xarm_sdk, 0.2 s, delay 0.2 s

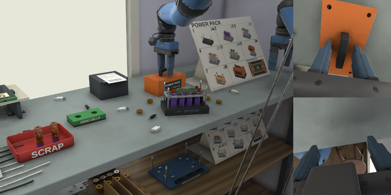R 351 -443 103, 0 0 -100, 0 -100 0, 94. L 619 -63 84, 0 0 -100, 100 5 0, 40. Base. Camera -272 706 417, 75 -56 -36, -60 -80 0
right.set_servo_cartesian([351.1, -442.9, 103.2, 180.0, 0.0, 0.0])
right.set_gripper_position(850)
left.set_servo_cartesian([618.8, -63.0, 83.9, -179.9, -0.3, 92.7])
left.set_gripper_position(361)
base.move(0.0, 0.0, 0.0)

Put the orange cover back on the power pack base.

left.set_servo_cartesian([618.8, -63.1, 83.9, -179.9, -0.2, 92.7])
left.set_gripper_position(42)
base.move(0.1, -0.1, 0.0)
